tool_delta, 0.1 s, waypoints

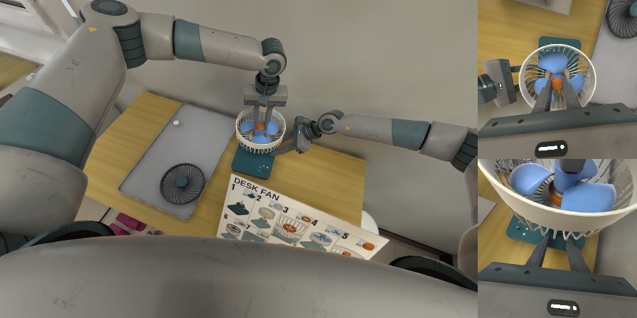R 154 682 442, -58 80 12, 20 0 98, 46. L 80 541 452, 0 100 0, -100 0 6, 26. Base. Head 6 60. Camera 1507, 0 87 49, 100 0 0

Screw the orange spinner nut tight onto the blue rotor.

R494498511500499500501 L497502500500500572474 B500500500 E498498
